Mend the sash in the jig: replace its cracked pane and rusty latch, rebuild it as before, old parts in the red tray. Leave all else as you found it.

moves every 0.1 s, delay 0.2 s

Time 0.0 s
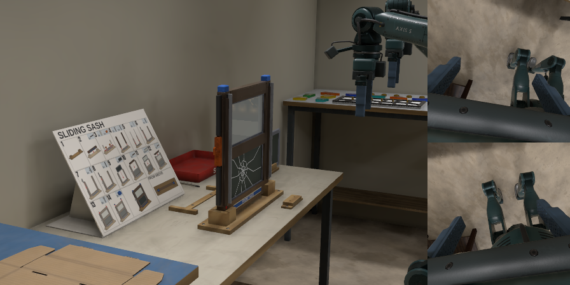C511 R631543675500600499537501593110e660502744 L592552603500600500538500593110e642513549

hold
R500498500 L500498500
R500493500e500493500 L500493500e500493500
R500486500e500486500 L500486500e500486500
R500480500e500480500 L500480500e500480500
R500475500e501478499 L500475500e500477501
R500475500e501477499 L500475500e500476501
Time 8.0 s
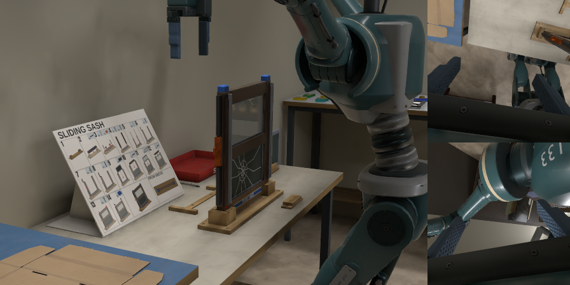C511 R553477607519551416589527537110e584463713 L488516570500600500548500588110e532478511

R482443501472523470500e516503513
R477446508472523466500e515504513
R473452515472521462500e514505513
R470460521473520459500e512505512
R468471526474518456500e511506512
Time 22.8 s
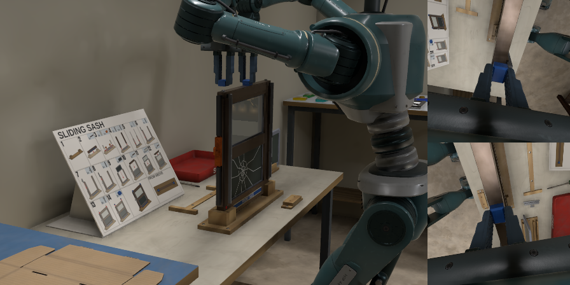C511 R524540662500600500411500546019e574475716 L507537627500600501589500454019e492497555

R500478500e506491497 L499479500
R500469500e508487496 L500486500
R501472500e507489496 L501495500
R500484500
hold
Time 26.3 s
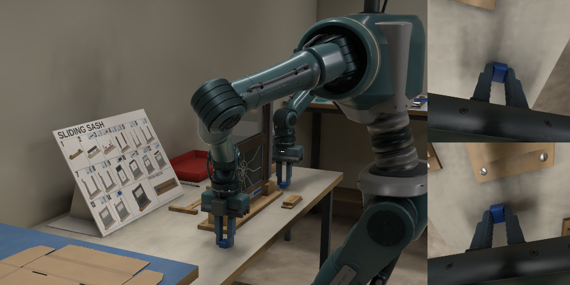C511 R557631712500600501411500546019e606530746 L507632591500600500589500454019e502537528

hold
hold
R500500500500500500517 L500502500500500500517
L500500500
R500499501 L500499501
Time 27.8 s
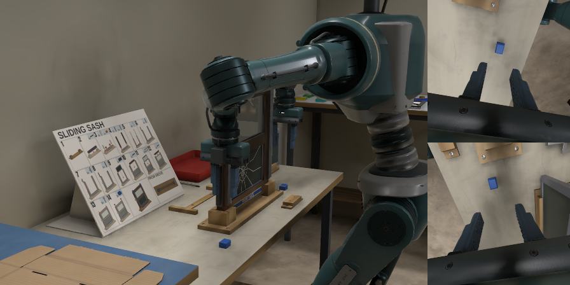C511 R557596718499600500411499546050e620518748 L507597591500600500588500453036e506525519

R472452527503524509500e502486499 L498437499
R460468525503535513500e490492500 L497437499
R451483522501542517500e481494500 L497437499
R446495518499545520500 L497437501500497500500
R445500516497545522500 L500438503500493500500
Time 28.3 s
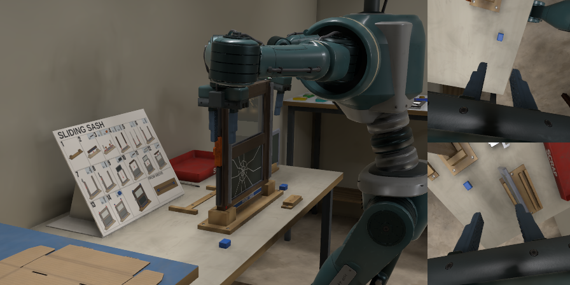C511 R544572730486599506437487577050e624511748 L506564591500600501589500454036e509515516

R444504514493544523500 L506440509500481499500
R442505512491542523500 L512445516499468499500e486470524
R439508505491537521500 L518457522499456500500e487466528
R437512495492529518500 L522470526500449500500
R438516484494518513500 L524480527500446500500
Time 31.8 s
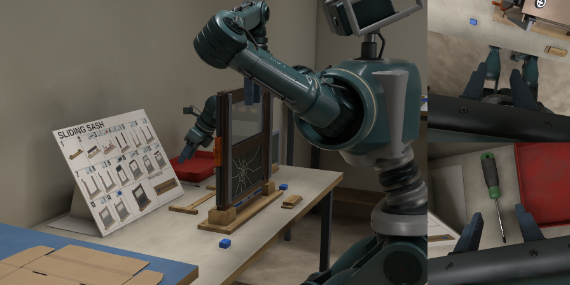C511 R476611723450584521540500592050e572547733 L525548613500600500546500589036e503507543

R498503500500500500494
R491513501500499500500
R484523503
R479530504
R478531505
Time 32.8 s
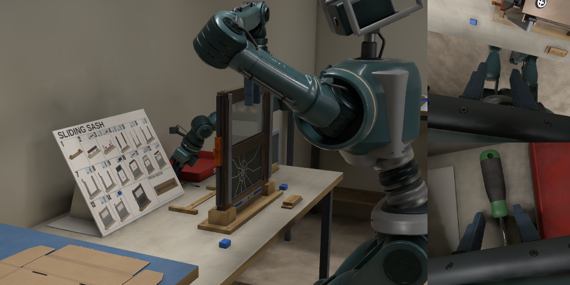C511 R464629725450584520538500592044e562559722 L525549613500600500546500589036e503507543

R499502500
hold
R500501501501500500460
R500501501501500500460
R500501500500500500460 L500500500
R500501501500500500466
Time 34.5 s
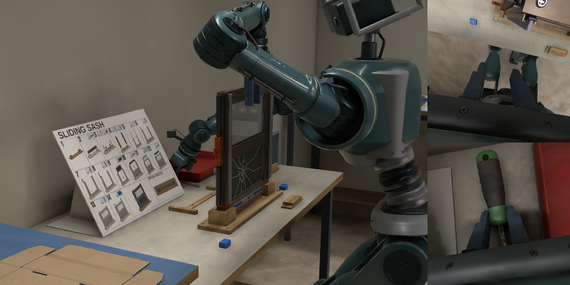C511 R462632726450584521538500592025e560562719 L525549613500600500546500589036e503507543

R499481499e500481500 L500482500e500482500
R500476499e501478501 L500477500e500478501
R500473499e501475502 L500473500e501476501
R500475500e501476501 L500475500e501477501
R500478500e500479500 L500479500e500479500
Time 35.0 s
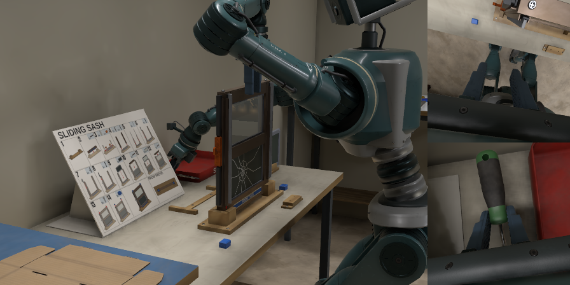C511 R462623726450584521538500592025e560554719 L525540613501600500546500589036e503501543

R500479500e500480500 L500480500e499479500
R500478500e500478500 L500478500e500478500
R500478500e500478500 L500478500e500478500
R500478500e500478500 L500479500e500478500
R500478500e500478500 L500478500e500478500
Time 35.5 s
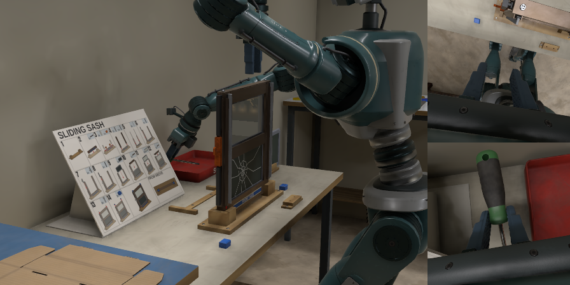C511 R462611726450584521538500592025e560542720 L525528613500600500546500589036e503489543

R500478500e500478500 L500479500e500478500
R500479500e500479500 L500480500e500479500
R500483500e499481499 L500484500e499480500
R500490500e499487498 L500489500e499486500
hold
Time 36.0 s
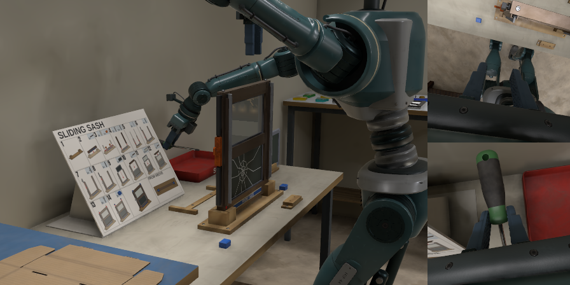C511 R462600726450584521538500592025e560531720 L525517613500600500546500589036e503478543

hold
hold
R500498500
hold
R505496501
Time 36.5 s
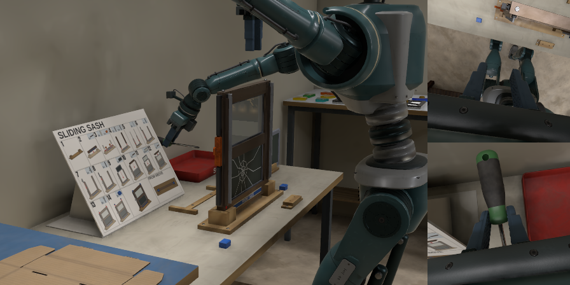C511 R462599726450584521538500592025e560528719 L525515613501600500546500589036e503474543

R518487506
R532476511
R544467514 L501500500
R551462515
R554461516e553471535
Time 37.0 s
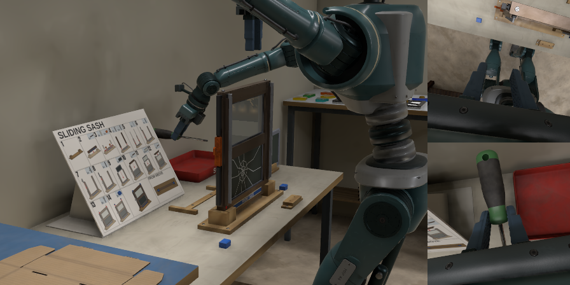C511 R471592729450584521538500592025e567523727 L525515613501600500546500589036e503474543

R555462514499499499500
R557465511499496499500
R559467508499493499500 L503500505501500500520
R562472504499490498500 L509501517505500498500
R563475499499487498500 L515501530509500496500
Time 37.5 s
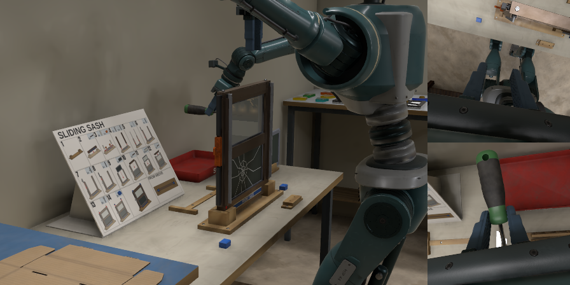C511 R500573736449584519534500594025e595511744 L525515613501600500546499589037e503474543

R564479495499484498500e569497500 L519502538511500495500
R565482492499482498500e572501494 L521502541512500494500e496494522
R566483491499481499500 L521502542512500494500
R566483490499480500500 L521501542513500494500
R565483488498478501500 L521501542513500493500
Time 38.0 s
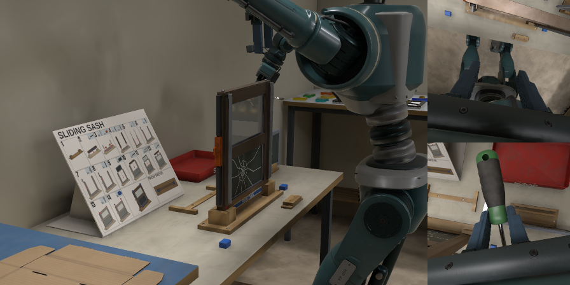C511 R533561734448585504509500600025e631509747 L534516630509598517545481587056e501473551

R561482483496476503500 L521501542513500493500
R554480473492471507500e554521464 L521502542513500494500e498499524
R542478464488468512500 L521501542513500494500e500498524
R525479457485468517500 L520501542513500494500
R509480455483470519500 L520501542513500494500
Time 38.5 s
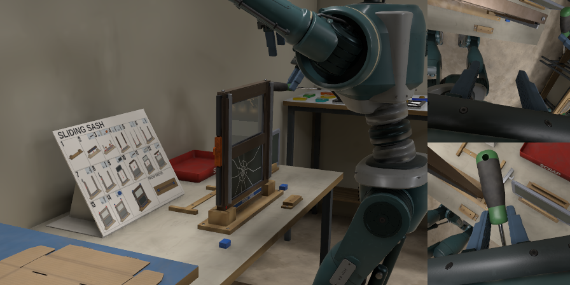C511 R564552725446580475466506594025e666517732 L546517652520590538541457580056e499472564

R499481454481471521500 L520501541512500494500
R494481455480474522500 L519500538512500494500
R494482457480477523500 L515500531510500495500e503500520
R495484463483481521500 L510500521507500497500
R496488473487487516500e487501510 L505500510
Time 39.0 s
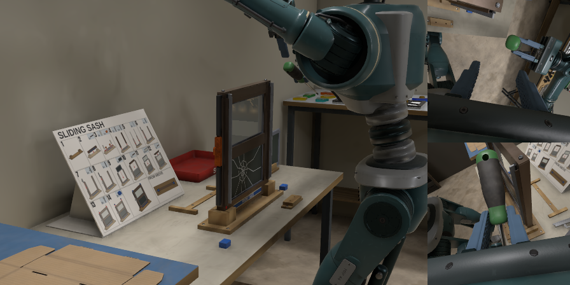C511 R567542702448545427422509562025e670522728 L556517673529577556535437569056e499473579

R497492483491492510500
R499496493496497505500
R500499498
hold
hold
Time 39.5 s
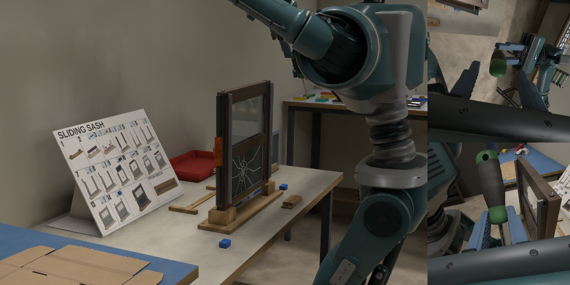C511 R565537691455521413411500546025e665522732 L558517677531574559534433566056e500473582

L506512509500500500490
L513524517
L517530522
L515528520
L511522516
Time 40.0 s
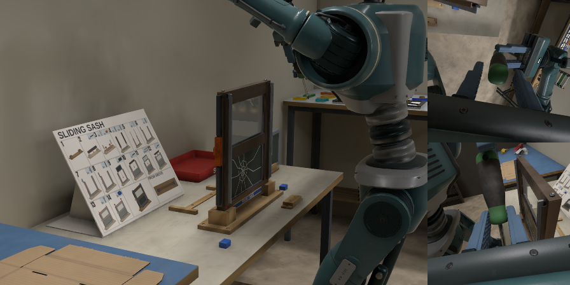C511 R565538691455521413411500546025e665522732 L562523682531575559534433566046e501473587

L507515511
L503507506e504499508
L501502502e502498502
Le500499499
L500500500500500500460
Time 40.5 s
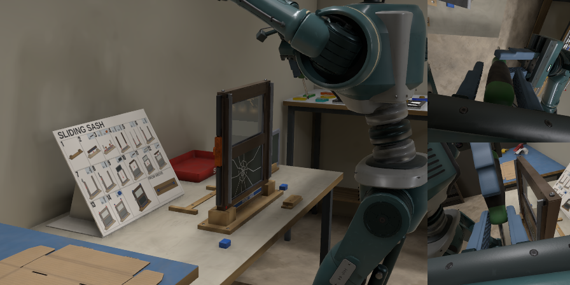C511 R565538691455521413411500546025e665522732 L566532688531574559534433566046e504474598

L500500500500500500460
L500500500500500500460
L500500500500500500463
hold
hold
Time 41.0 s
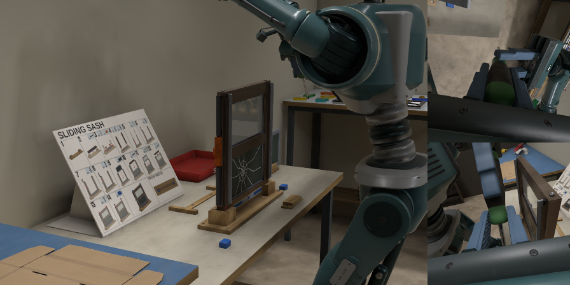C511 R565538691455521413411500546025e665522732 L566532688531574559534433566030e504474598

hold
hold
R500500500500500500525
hold
hold
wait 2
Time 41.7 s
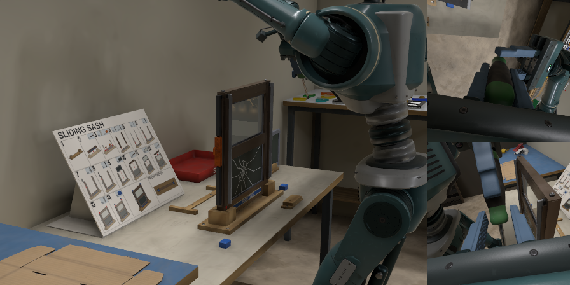C511 R565538691455521413411500546039e665522732 L566532688531574559534433566029e504474598

hold
R503499505
R508497514
R512494524
R515493530
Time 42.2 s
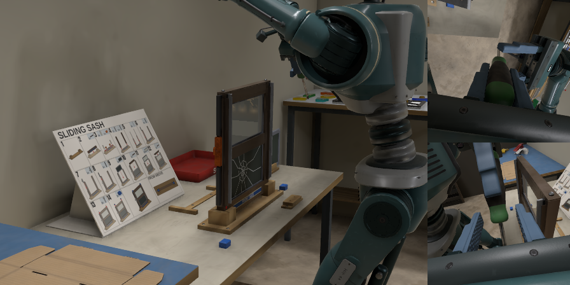C511 R566537693455521413411500546050e665522732 L566532688531574559534433566029e504474598

R514493528500499500500
R511495522
R507497513
hold
hold
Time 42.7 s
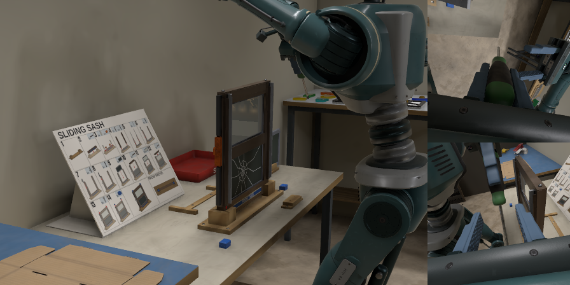C511 R573534706455521413411500546050e668524729 L566532688531574559534433566029e504474598

hold
R501501510508500496500 L495486497493500504500
R503503520517500491500 L489471494484500508500
R505504529525500487500 L486456491476500512500
R506504535529500485500 L484448489472500515500
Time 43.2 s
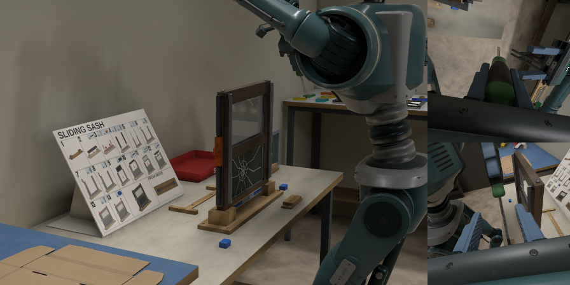C511 R574534709456529415411500546050e668523729 L564528687528579554536439571029e505473598

R506503539532500484500 L483441487470503517500
R507503540532500484500 L483444488472509517500e546476527
R507502540532500484500 L485457492480524514500e536488526
R507501541532500483500 L487473497487540510500e521501522
R504501543532500483500 L489488502494550505500e507509517
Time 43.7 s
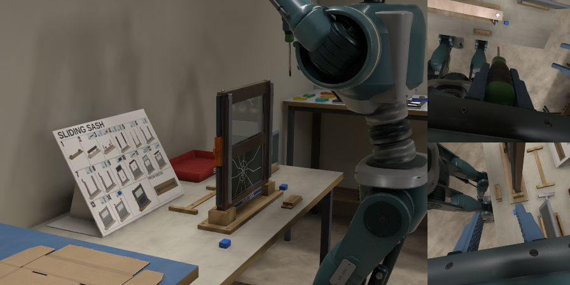C511 R577536728471578444411500546050e661517735 L556502682505600509555490583029e521461608

R499504545531499484494 L491497505498554502500e500510511
R485512546527499487500 L492501506499556500500e500506506
R469521545520499490500 L493500506499556500500e502501503
R457528539512499494500 L493500506499556500500e502501503
R451533532505499497500 L493500506500556500500e502501503
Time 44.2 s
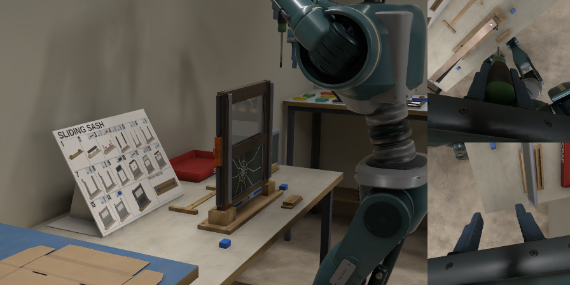C511 R574539751496600492411500546050e649509742 L551497683501600500600499506029e526464616

R450534527e453489508 L493500506500556500500e502503503
R453531524e454492505 L493500506500556500500e502502504
R463523519501499501500e463496503 L493500506499556500500e502502504
R475518513 L492500505499556501500e503501504
R488510506 L493500505499556501500e503502503
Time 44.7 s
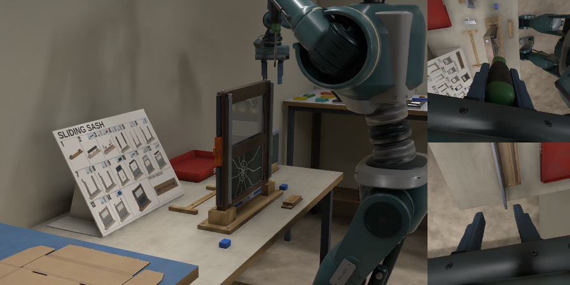C511 R550554766501600499411501546044e624503747 L547497686501600500558500419029e527465617

R496504502 L494499506500557500500e502503504
L494499506499556500500e503502504
L493499506499556500500e502504505
L493499505499554500500e502504505
L494500505500549500500e502502503
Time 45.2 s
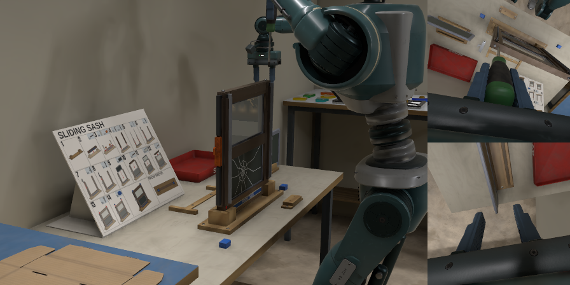C511 R545557769500600500411500545044e617503747 L543497689500600500462500408029e528466620

L495500504500538500500e503501502
L497500502500527500500e501500502
L499500501499514500500
L499500500500505500500
hold
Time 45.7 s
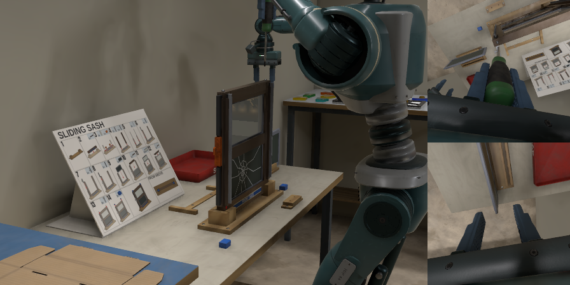C511 R545558769500600500411500545044e617503747 L541497691500600500413500451029e530467622

hold
L502509501
L503518501
L502520501
L501516501
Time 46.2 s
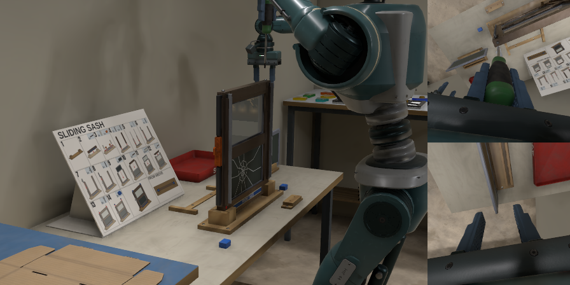C511 R546558769500600500411500545044e617503747 L541500692500600500411500455029e529468621

L501513500
L501510500
L500505500
hold
hold
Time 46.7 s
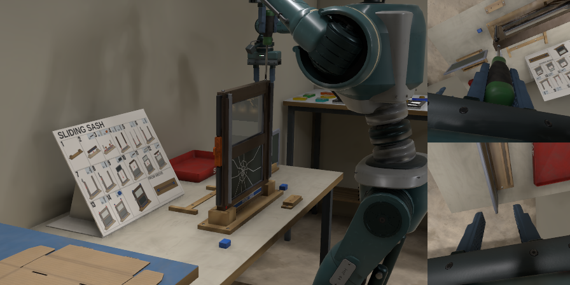C511 R545558769500600500411500545044e617503747 L542507692500600500411500455029e525471621

L500503501
L500505500
hold
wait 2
L500501501
L500498501
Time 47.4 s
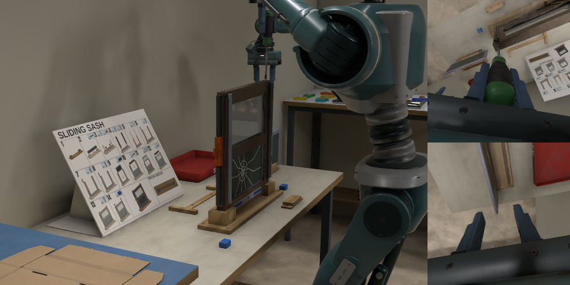C511 R546558769500600500411500545044e617503747 L542507692500600501411500455029e524471621

R500500500 L500497501
L500498500e502497500
L500502499e500498499
L500506500500496500500e499500499
L500505500500476499500e501497499
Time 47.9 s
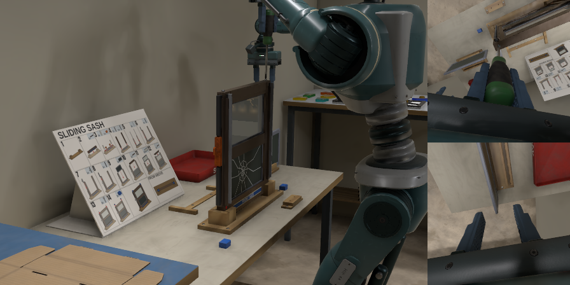C511 R546558769500600500411500545044e617503747 L542507692500600500411500455029e525471621

L500504500500454500500e503494498
L500504501500442500500e504493497
L500504500500439500500e506492497
L500503500500439500500e507492497
L500502500500439500500
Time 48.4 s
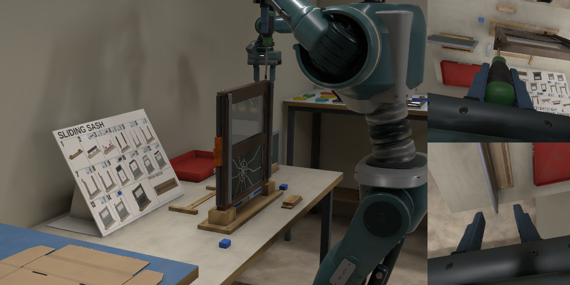C511 R546558769500600500411500545044e617503747 L542507692501600500456500410029e526468620

L500502500500439500500e509491498
L500502500500439500500
L501502500500438501500e511490498
L501502500500439501500
L500502500500439500500e504497500
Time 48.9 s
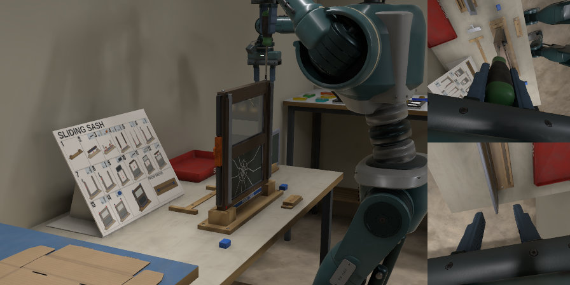C511 R546558769500600500411500545044e617503747 L542508692501600501560500420029e530464618

L500502499500439500500e499502501
L500502499500439499500
L500502500500439499500e500501501
L500502500500439500500e499503502
L501502500500439500500
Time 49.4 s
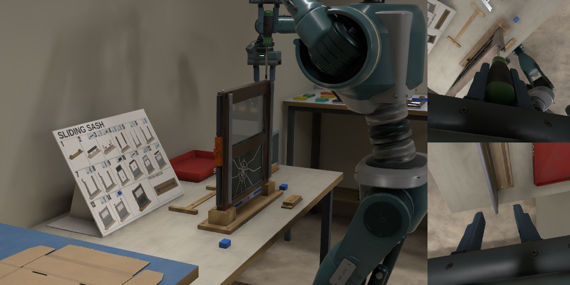C511 R546558769500600500411500545044e617503747 L542507692500600501599500517029e532462618

L500502500501439500500e499502500
L500502500501439500500
L501502500501439499500e499501500
L501502500501439499500e497502501
L501502500501439499500
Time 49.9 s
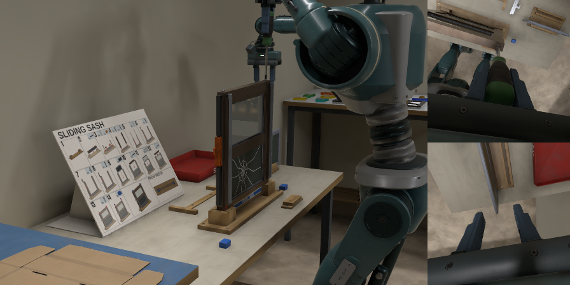C511 R546558769500600500411500545044e617503747 L542507692500600500531500595029e532462618

L500502501501443499500e498501500
L501502501501463500500
L501502501500485500500
hold
hold
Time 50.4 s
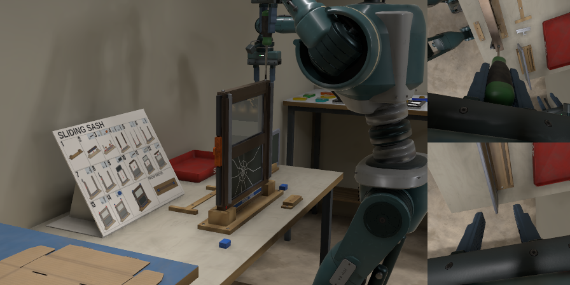C511 R545558769500600500411500545044e617503747 L542507692500600500447500585029e532462618

L501497500
L501493500500504499500
L500493500500524499500
L500497500500546500500
L500499500499558500500
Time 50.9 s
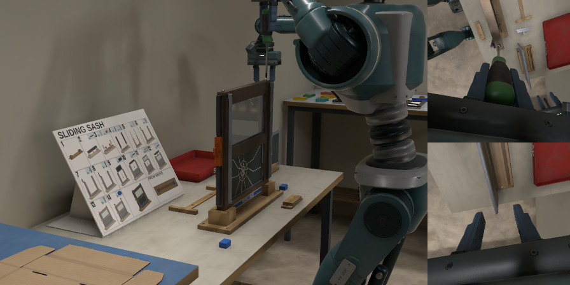C511 R545558769500600500411500545044e617503747 L542506692500600500448500585029e532462618

L500499500499560500500e494508504
L500500500499560500500
L500500500499561500500
L500500500499561500500e495508504
L500500500499560500500
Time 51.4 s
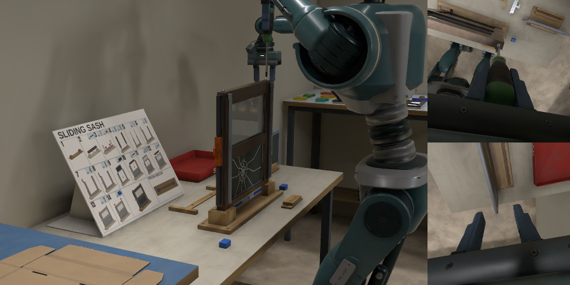C511 R546558769500600500411500545044e617503747 L542505692500600500551500586029e528466620

L501500500499560500500
L501500500499560500500e496507504
L501500500499560500500e498504502
L501500500499561500500e501499500
L500500500499561500500
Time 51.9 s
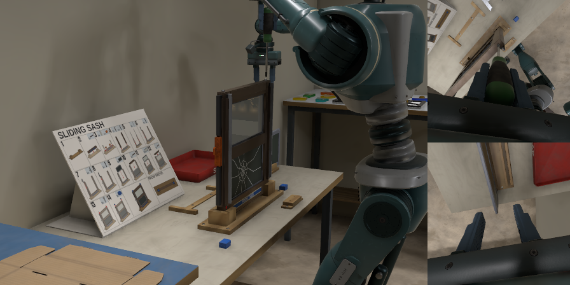C511 R545558769500600500411500545044e617503747 L542505692500600500600500495029e526471622

L500500500499560500500e500500500
L500501500499561500500e500499499
L500500500499561500500
L500499500499560500500e501499499
L500500500499560500500
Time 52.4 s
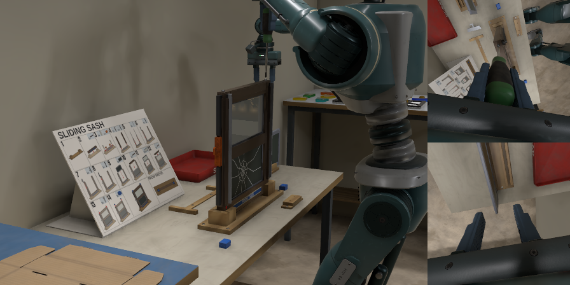C511 R546558769500600500411500545044e617503747 L542505692500600500541500409029e525471622

L500499499499561500500e501497498
L500500499499561500500e500498499
L499501500499560500500
L500504500499557499500e498501500
L500508500499536499500e499498497
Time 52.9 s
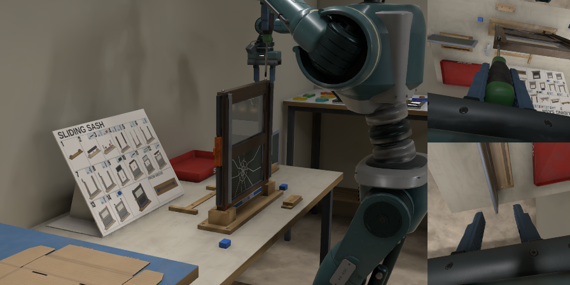C511 R546558769500600500411500545044e617503747 L542505692500600500438500422029e525471622

L500508500500510500500
L500506500501478500500
L499505500501454500500e501494497
L499505501500441500500e505492497
L500505501500439500500e506492498
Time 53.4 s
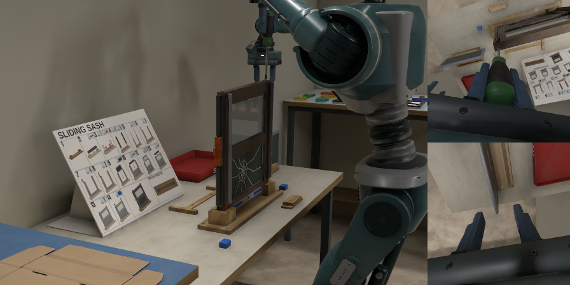C511 R546557769500600500411500545044e617503747 L542507692500600500417500444029e525471621

L500504501500438501500e506493498
L499504500500438501500e506493498
L499504500500438500500
L499504500500438500500
L499504500500439500500e507493499
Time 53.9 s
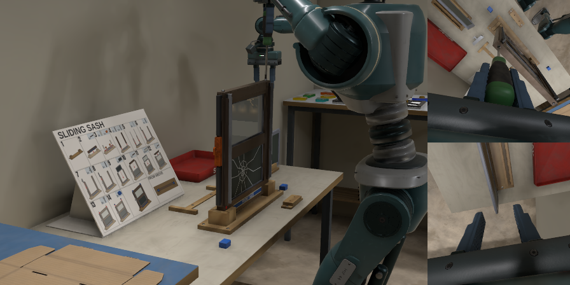C511 R546558769500600500411500545044e617503747 L542507692501600501520501402029e527466619

L500504500500438500500e509491498
L500504500500438500500e510491499
L500504500499439500500e505497500
L500504500500439500500e503499501
L500504500500438500500e500501501
